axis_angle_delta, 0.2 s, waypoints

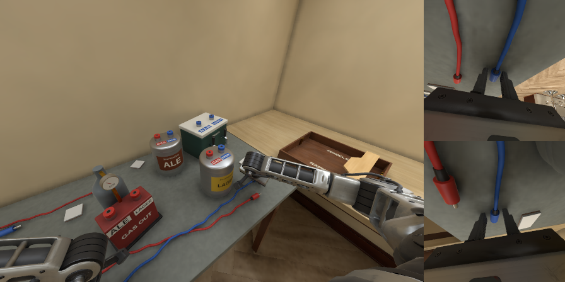R 446 -389 17, 28 -42 -86, 90 44 7, 35. L 273 236 15, -15 48 -86, -95 -31 0, 28. Base. Camera 121 -36 520, 76 -33 -56, -40 -92 0

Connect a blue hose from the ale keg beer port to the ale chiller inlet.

right position: 0.0 0.0 -0.1; rotation: 0.70 -0.61 0.37 0.1
left position: 0.0 0.0 -0.2; rotation: -0.89 -0.38 -0.24 0.2
base: 0.0 0.0 0.0
